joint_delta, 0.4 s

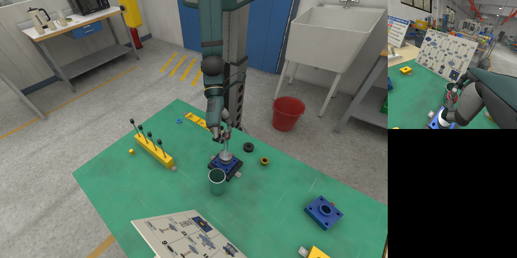R joints -42 71 88 -24 42, 525 458 180, -8 47 -88, 99 16 0, 12, tips 17 28 107, 17 65 108, 6 45 63. Torso joints 937. Base. Camera 854 680 645, -45 -52 -72, -67 73 -11

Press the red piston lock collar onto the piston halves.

R501583431486500488t500505497i501492497m500500500 B500500500
